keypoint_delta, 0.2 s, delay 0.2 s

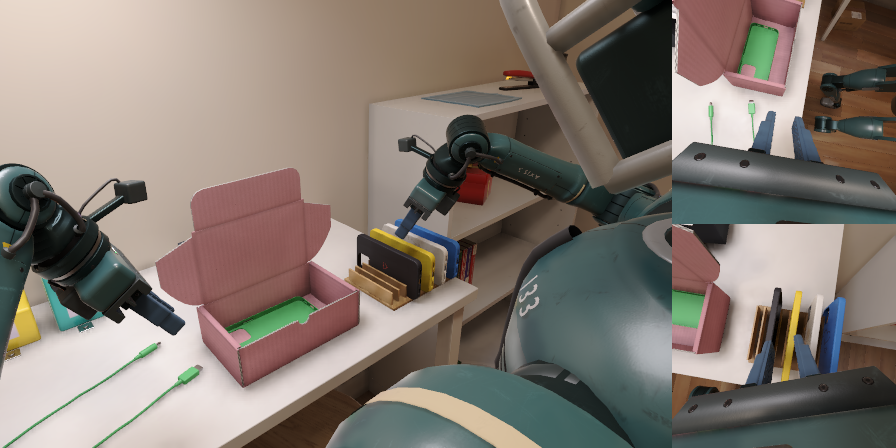R 124 357 762, -38 87 32, 49 -11 86, 28. L -209 319 441, 42 84 34, 63 -1 -77, 24. Base. Camera 485, -1 42 91, 100 2 0

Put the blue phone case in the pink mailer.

R560498542501496524528506503 L500500500500500500500500500 B500500500
